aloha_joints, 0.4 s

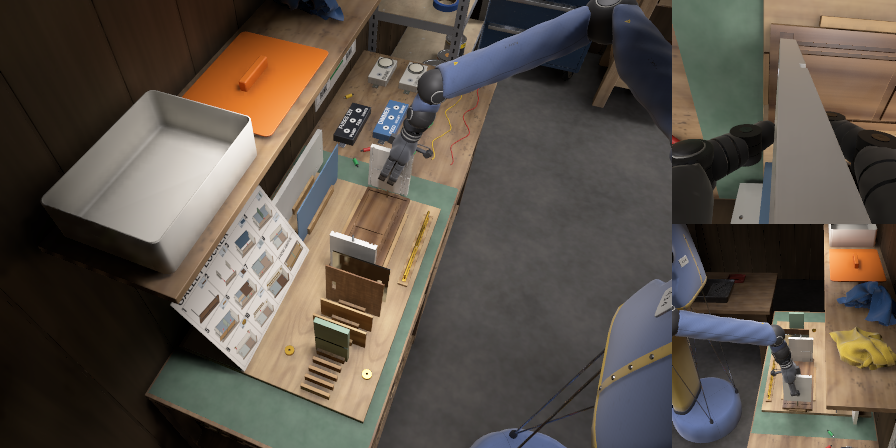R joints 100 59 -124 96 -50 -4 31, 817 -497 146, 26 5 -96, -8 100 3, 10, tips 0 -17 176, 15 15 177, -15 15 177. Torso joints 901. Base. Camera 467 570 1332, 28 -54 -79, -90 -44 -1
[1.746, 1.030, -2.163, 1.669, -0.880, -0.072, 0.539, 0.06, 0.000, -0.017, 0.176, 0.015, 0.015, 0.177, -0.015, 0.015, 0.177, 0.901, 0.000, 0.000, 0.000]

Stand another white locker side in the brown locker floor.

[1.728, 1.027, -2.162, 1.663, -0.866, -0.079, 0.535, 0.00, 0.000, 0.008, 0.164, 0.015, -0.004, 0.169, -0.015, -0.006, 0.168, 0.902, 0.000, 0.000, 0.000]
